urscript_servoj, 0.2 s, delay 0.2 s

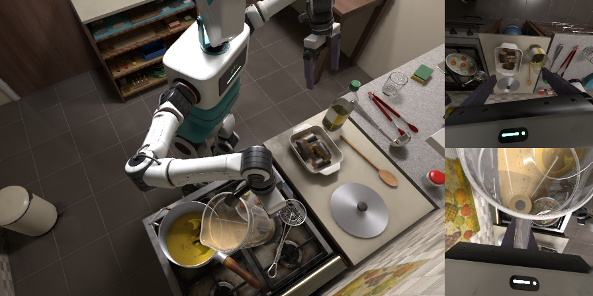R joints 134 62 -106 86 -75 100 -33, 488 -399 1210, 24 3 -97, -81 55 -19, 17. L joints 127 41 -86 107 -72 93 -129, 439 134 1231, 36 -11 -93, 31 95 0, 128. Torso joints 401. Base. Camera 492 -654 1978, -25 41 -88, 86 51 -1
servoj([2.3342, 1.0847, -1.8526, 1.5045, -1.3158, 1.7505, -0.5736]) # right
rq_move(222) # right
servoj([2.2114, 0.7189, -1.5091, 1.8750, -1.2550, 1.6309, -2.2432]) # left
rq_move(0) # left
set_torso([0.401])
set_base([0.000, 0.000, 0.0000])

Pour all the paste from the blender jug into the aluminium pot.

servoj([2.3888, 1.0494, -1.9407, 1.3516, -1.5620, 1.7965, -0.8336]) # right
rq_move(255) # right
servoj([2.2125, 0.7194, -1.5080, 1.8737, -1.2533, 1.6324, -2.2443]) # left
set_base([0.000, 0.000, -0.0001])
